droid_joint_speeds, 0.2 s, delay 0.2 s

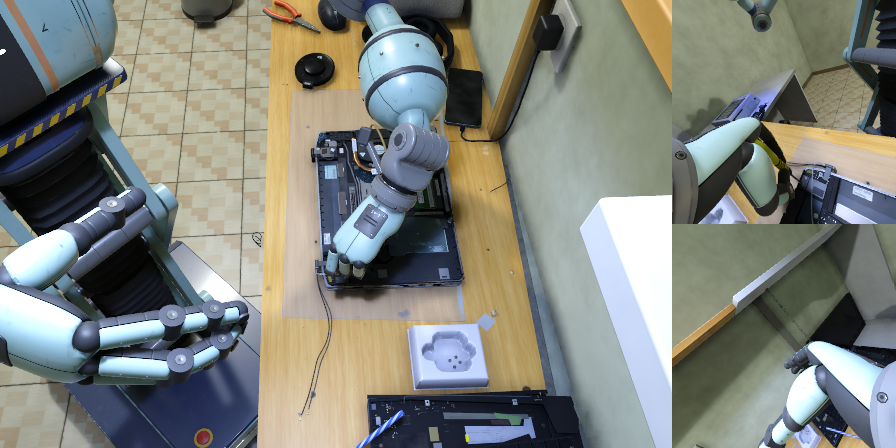R joints 63 36 -30 127 -118 72 -74, 506 -37 492, 7 94 -32, 99 -10 -8, 96, tips 15 -12 123, 21 106 124, 4 106 125, -13 107 122. L joints 47 60 -62 104 102 -62 -54, 448 218 76, -7 -5 -100, -9 100 -5, 0, tips 17 -35 106, 19 -56 108, 6 -43 65, -10 -41 58. Torso joints 489. Camera 707 -103 814, -36 41 -84, 74 67 1

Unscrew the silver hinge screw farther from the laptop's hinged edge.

[0.00, 0.00, 0.00, 0.00, 0.00, 0.00, 0.00, 0.00, 0.000, 0.000, 0.000, 0.000, 0.000, 0.000, 0.000, 0.000, 0.000, 0.000, 0.000, 0.000, -0.21, 0.27, -0.01, 0.55, -1.26, 0.63, 2.16, 1.00, 0.000, 0.000, 0.000, 0.000, 0.000, 0.000, 0.000, 0.000, 0.000, 0.000, 0.000, 0.000, 0.000]
